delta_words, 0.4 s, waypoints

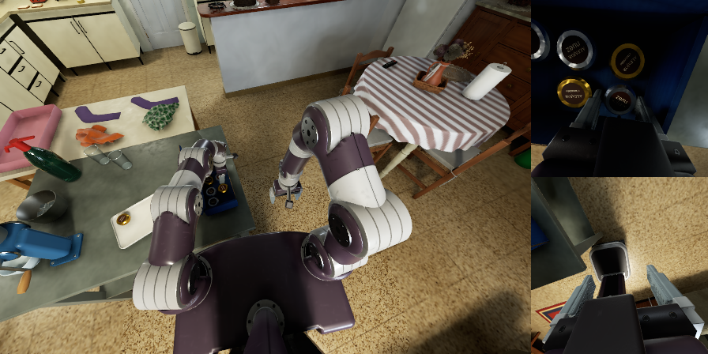R 81 686 325, 0 100 0, 99 0 17, 94. L -249 831 523, -15 99 -6, -35 0 94, 60. Base. Camera 856, 0 85 53, 100 0 0

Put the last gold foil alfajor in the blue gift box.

R right 0 tipaway 0 L right 1 up 31 B500500500
